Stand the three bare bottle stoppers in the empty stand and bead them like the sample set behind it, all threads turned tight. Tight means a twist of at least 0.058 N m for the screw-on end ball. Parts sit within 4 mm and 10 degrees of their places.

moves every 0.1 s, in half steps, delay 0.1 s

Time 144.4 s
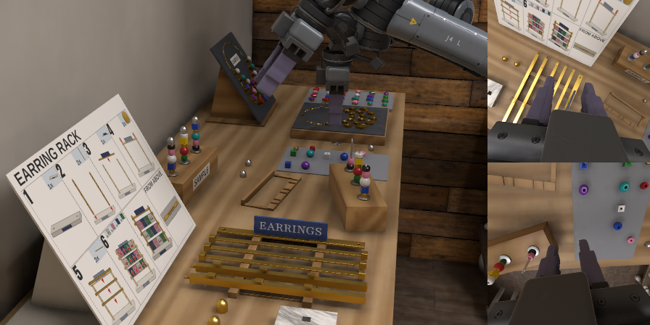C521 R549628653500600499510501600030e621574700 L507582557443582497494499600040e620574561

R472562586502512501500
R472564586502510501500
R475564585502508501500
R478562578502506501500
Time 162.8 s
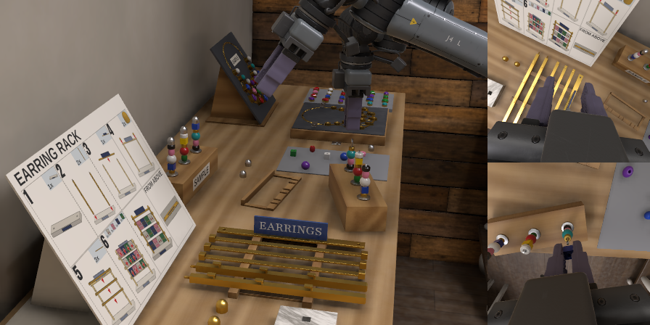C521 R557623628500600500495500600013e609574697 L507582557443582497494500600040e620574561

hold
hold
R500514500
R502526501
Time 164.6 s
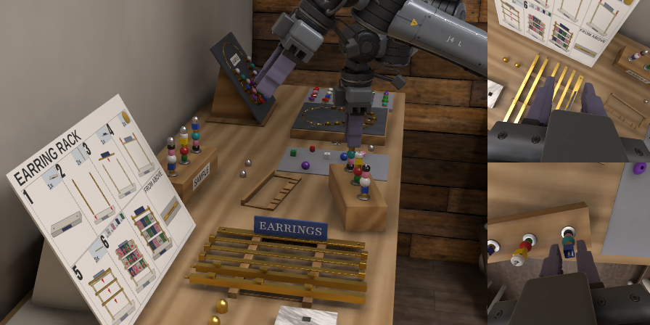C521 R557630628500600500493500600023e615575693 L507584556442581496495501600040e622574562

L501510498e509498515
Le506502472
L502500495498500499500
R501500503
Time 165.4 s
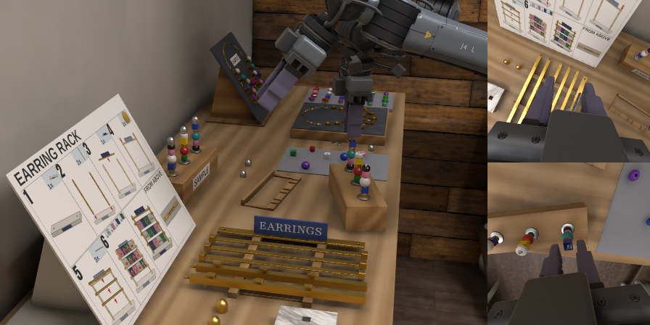C521 R557626628500600500488500599023e612575695 L507588555440580496497502600040e625574565

R435482523500466500500 L511568481492508512500e564466353
R420494528500456500500 L525586483491512516500e573454386
R410512534500454500503 L537590490492516518500
R410530539500454500500 L549586498494516517500
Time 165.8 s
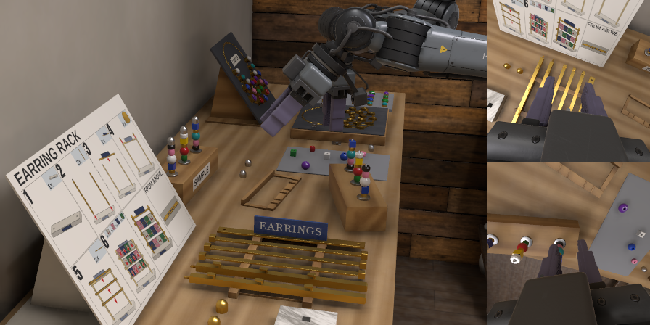C521 R544624632500600500465500594026e610575691 L510600552433575496502507600040e635567541

R412542535500452500500 L558580506497516516500
R413550533502452501500 L567574517498516514500
R415552532501452503500 L573566524501516512500
R415552532499452502500 L577556533504516511500
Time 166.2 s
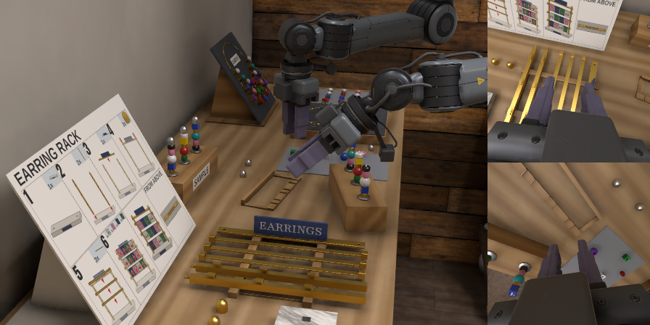C521 R525633640501600500434500575026e605574680 L522618554425566503513511599040e650559538

R416554530500454500500 L579548540506514511500
R419554529499462502500 L578540546507514510500
R423552531499470502500 L576534550507514508500
R446546522501480503500 L573528552507512508500
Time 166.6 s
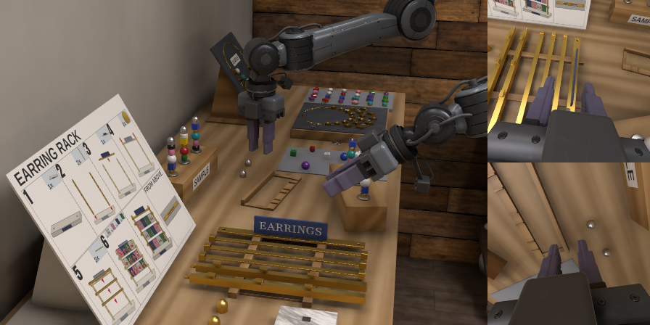C521 R506645647501600500413501549026e590570675 L540629562421559514524508597040e660552538

R471538511501490503500 L571522556508510506500
R491526505 L572520559507510503500
R497510501 L570516560507510503500
L563516561508510506500
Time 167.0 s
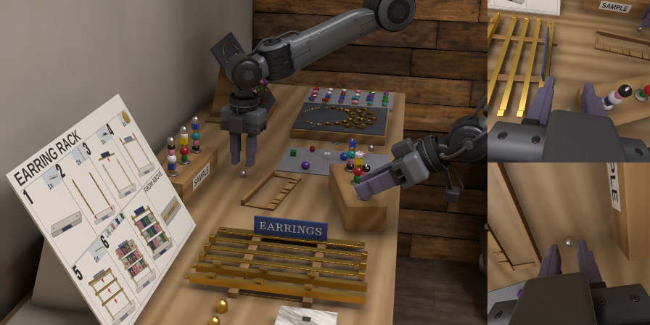C521 R499653650500600500408500539026e580566674 L556635575420554524531504595040e667547541

L552520560508510506500
L512524551505508502500
L470526537
L454522523
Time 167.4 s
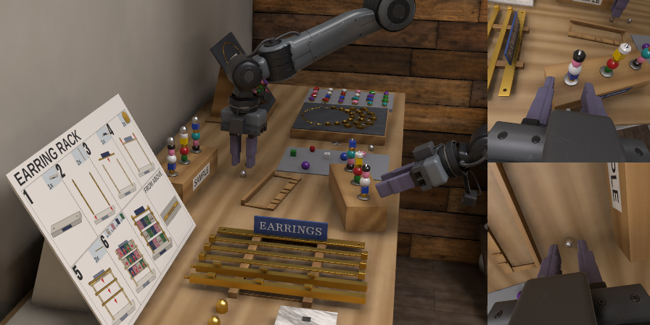C521 R499654650500600500408500540026e580566674 L566639587420550533538500593040e668547544

L464518517
L481510509
R500500500 L492502503
hold
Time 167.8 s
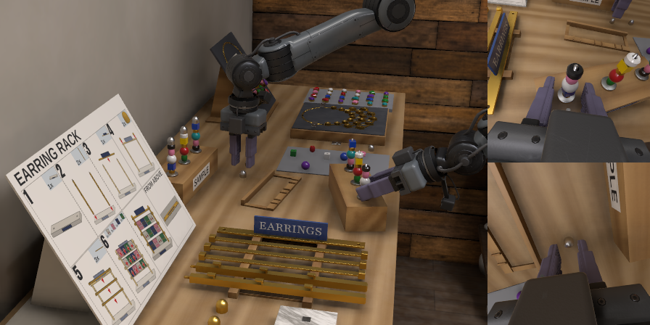C521 R499653650500600500408500540026e580566674 L558643591420550533538500592040e662553547

hold
R500516500
R500530500
R502532501 L497504501
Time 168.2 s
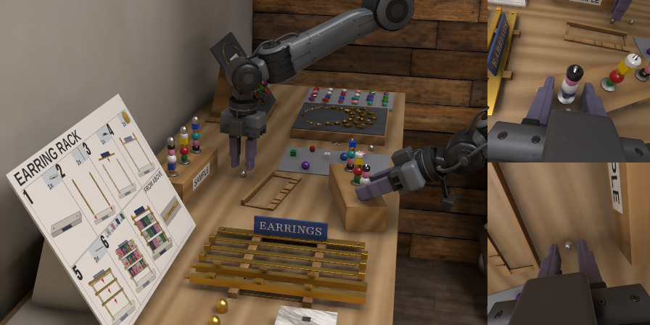C521 R499656650500600500408500540026e579566674 L558643591420550533538500592040e662553547

R502526501 L494506504
R502516501
hold
hold
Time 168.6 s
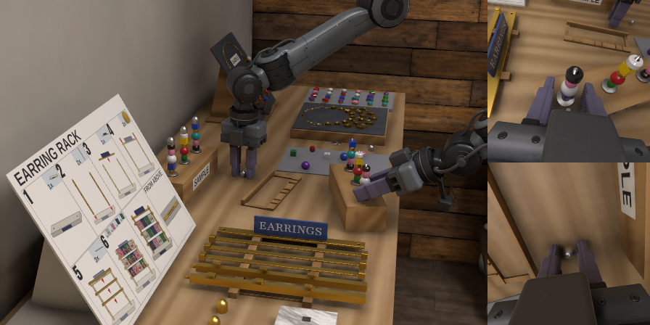C521 R499661650500600500408500540026e576564673 L557644592420550533538500592040e661554547

R500500500500500500474 L501500498500500500460
hold
L500500500
hold
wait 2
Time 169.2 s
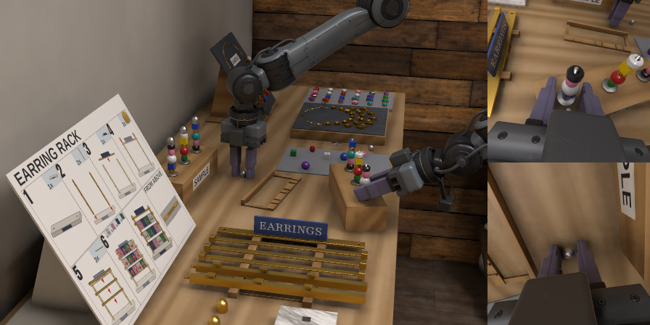C521 R499661651500600500408500540018e576564673 L557644592420550533538500592028e661554547

hold
hold
hold
Re495498511
Re488498521
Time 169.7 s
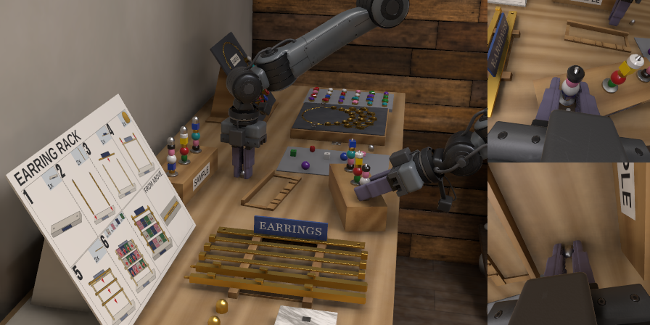C521 R499661650500600500408500540015e576564673 L557644592420550533538500592026e661554547

R499500502e485496524
Re481494522
Re478490521
Re477486518
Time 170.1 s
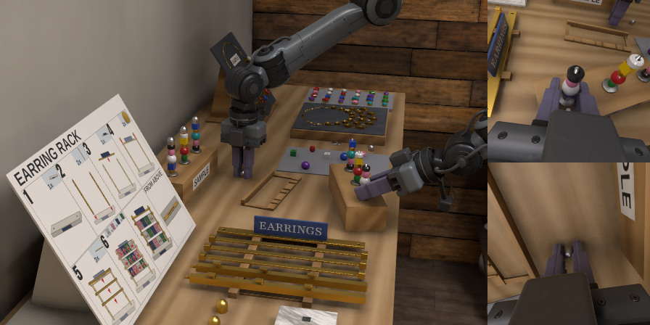C521 R499661650500600500408500540015e573563678 L557644592420550533538500592026e661554547

Re473484516
Re470482513
Re470480508
Re469478506
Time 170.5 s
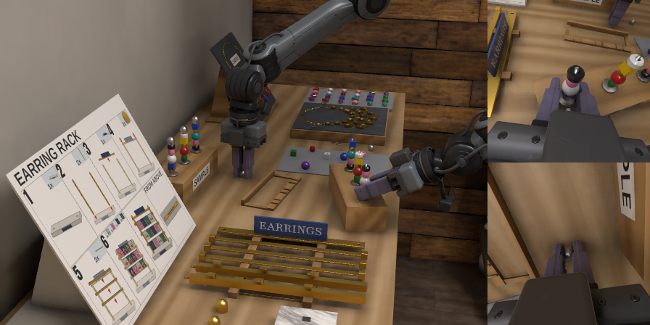C521 R499661650500600500408500540015e568560682 L557644592420550533538500592026e661554547

Re469476501
Re470474498
Re470474493
Re472474490
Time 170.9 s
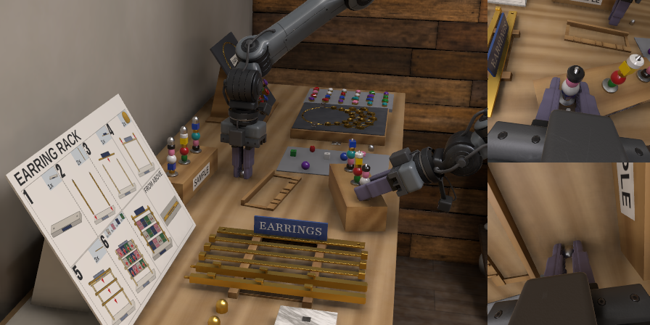C521 R499661650500600500408500540015e561554683 L557644592420550533538500592026e661554547

Re475474487
Re477476483
Re480478480
Re484480477
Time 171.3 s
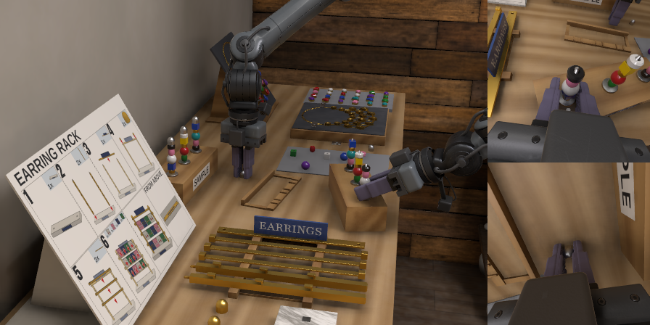C521 R499661650500600500408500540015e555549680 L557644592420550533538500592026e661554547

Re485480474
Re490484474
R498490499500496500500
R498472499500486500500e487490544
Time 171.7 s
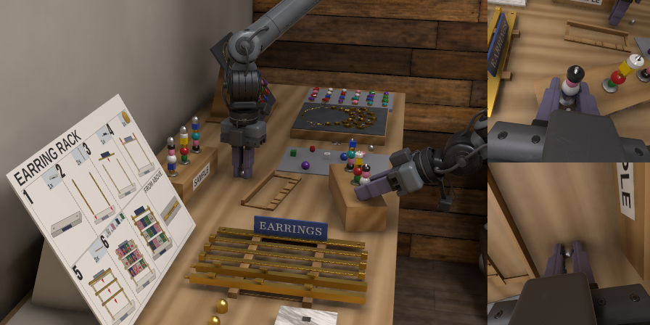C521 R499660650500600500408500539015e552545675 L557644592420550533538500592026e661554547

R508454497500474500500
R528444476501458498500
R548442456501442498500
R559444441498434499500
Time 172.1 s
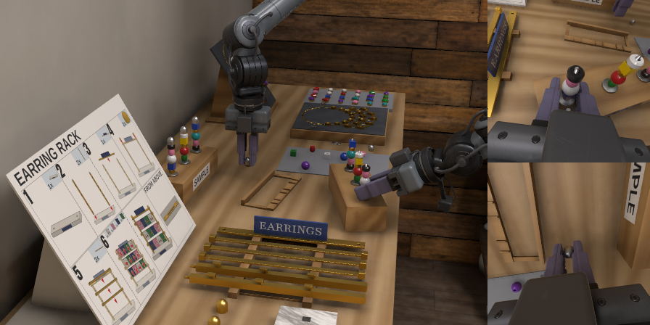C521 R503650647500600500401500515015e550543688 L557644592420550533538500592026e661554547

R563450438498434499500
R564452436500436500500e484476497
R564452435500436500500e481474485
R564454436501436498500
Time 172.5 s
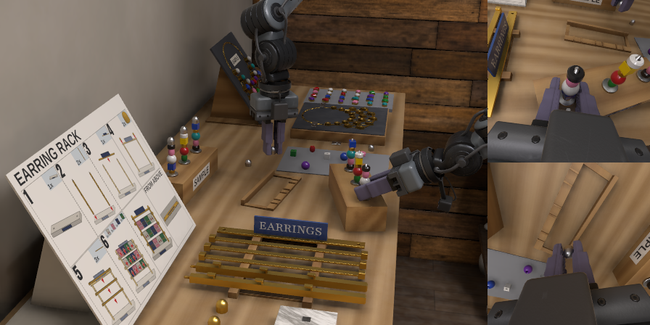C521 R517638633499600500407499465015e547539693 L557644592420550533538500592026e661554547

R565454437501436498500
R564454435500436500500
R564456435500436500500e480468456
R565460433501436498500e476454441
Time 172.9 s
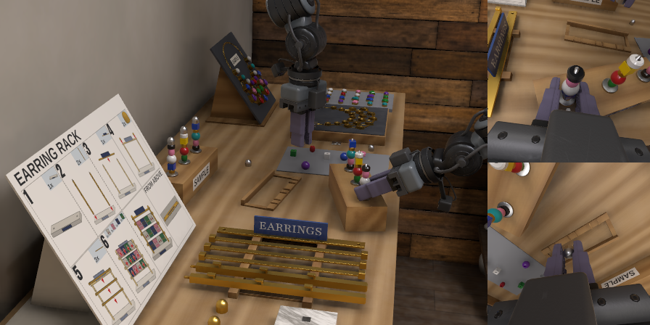C521 R531628618499600500435500424015e544534687 L557644592420550533538500592026e661554547

R567468434501436498500e479450429
R570480433500436500500e491464426
R572488432500438500500
R570494433501450498500
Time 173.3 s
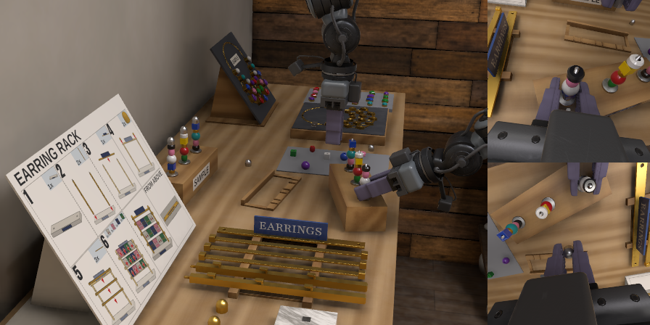C521 R547622603499600500480500402015e540525672 L557644592420550533538500592026e661554547

R563500438500464500500
R546508455498478499500
R527512473498490499500e518518475
R510506487e511514490
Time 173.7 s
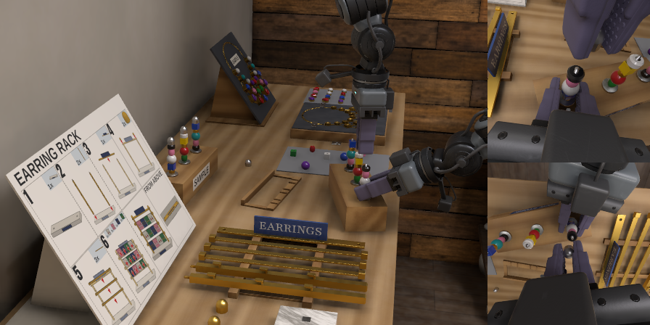C521 R559623592500600500504500400015e544525658 L557644592420550533538500592026e661554547

R503502497500500500500e505506498
hold
hold
hold
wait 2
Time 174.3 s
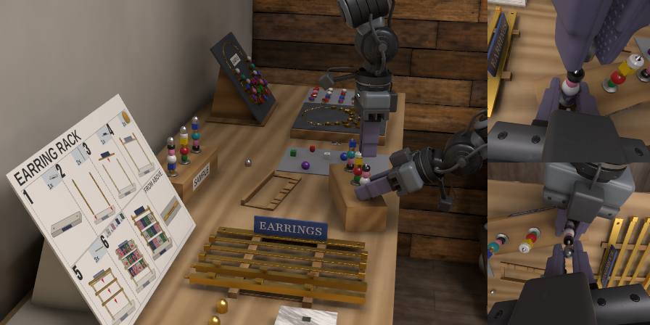C521 R559623591500600500505500400015e546527657 L557644592420550533538500592026e661554547

R499500502
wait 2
R500502500
R500514500
R500526500
R499524502
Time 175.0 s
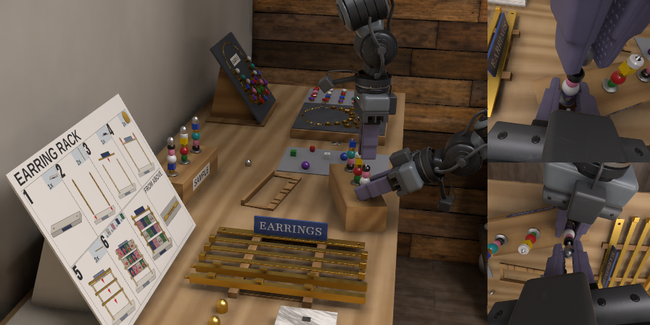C521 R559626591500600500505500400015e546528657 L557644592420550533538500592026e661554547

R499516502
hold
R500504500
hold
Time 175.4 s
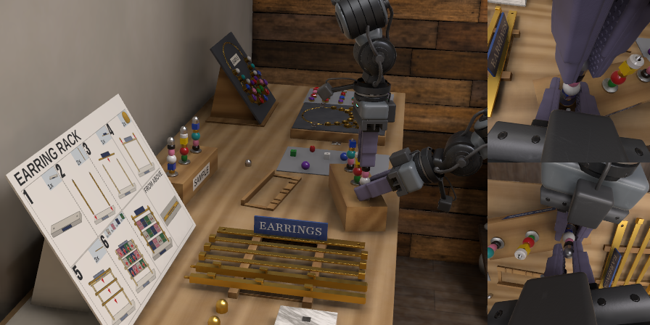C521 R559629591500600500505500400015e547530657 L557644592420550533538500592026e661554547

hold
R500502500500546500500
R500502500500592500500
R500502500500606500500
R500502500500608500500
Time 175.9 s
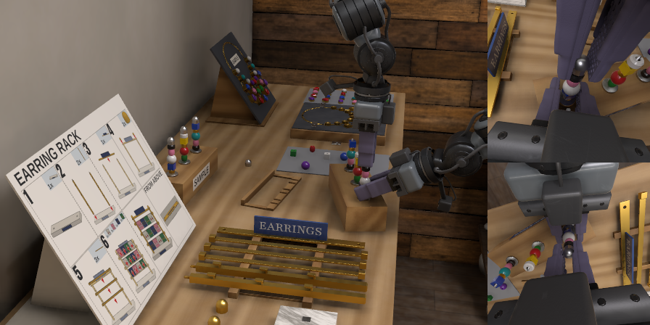C521 R559629591500600500461500408015e549533658 L557644592420550533538500592026e661554547

R500502500500608500500
R500502500500608500500
R500502500500608500500e507514503
R502502501500610500500e502504501
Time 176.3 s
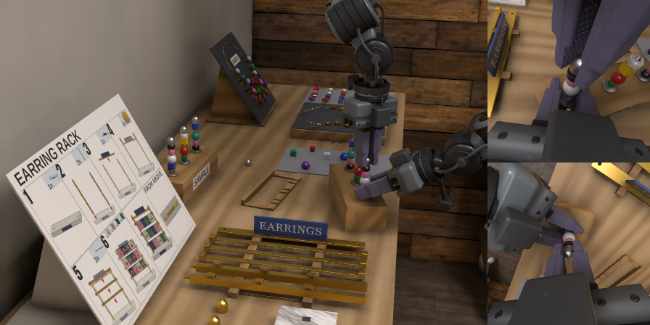C521 R559629591500600500406500466015e553541661 L557644592420550533538500592026e661554547

R500502500500608500500e502502501
R500502500500608500500e498498499
R500502500500608500500e501502498
R502502501500608500500e503504499
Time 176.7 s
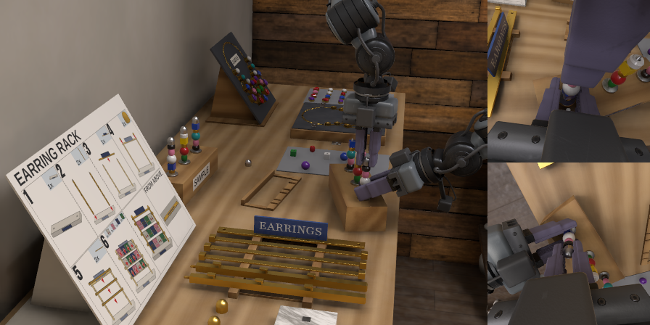C521 R559629591500600500412501547015e553541661 L557644592420550533538500592026e661554547

R500502500500608500500
R500502500500604500500
R500502500500580500500
R500502500502552501510e507508499
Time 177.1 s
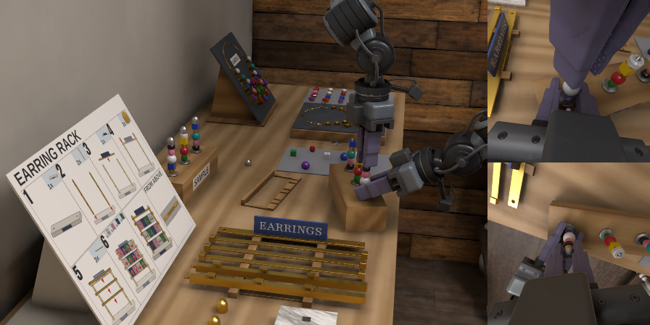C521 R560629591500600499471501596015e555544662 L557644592420550533538500592026e661554547

R500502500503526499500
R500502500501508498500
hold
hold
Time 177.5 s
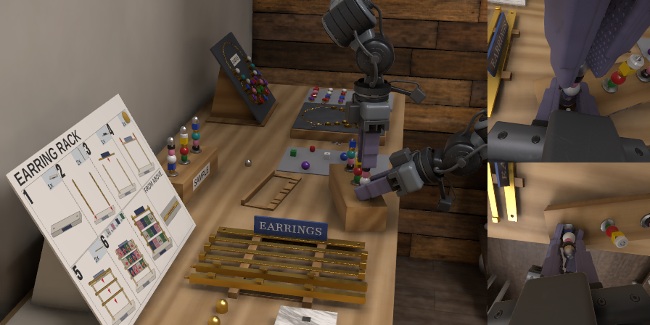C521 R559629591500600500488500599025e556546662 L557644592420550533538500592026e661554547

hold
R502500501500492500500
R499498502499452502500
R499498502499410502500
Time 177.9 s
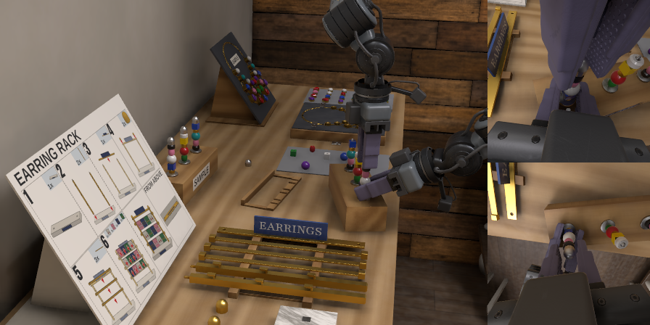C521 R560629591500600500481500598025e556545662 L557644592420550533538500592026e661554547

R499498502500394500500
R500498500501392498500
R500500500500390500500e478464486
R500500500500390500500
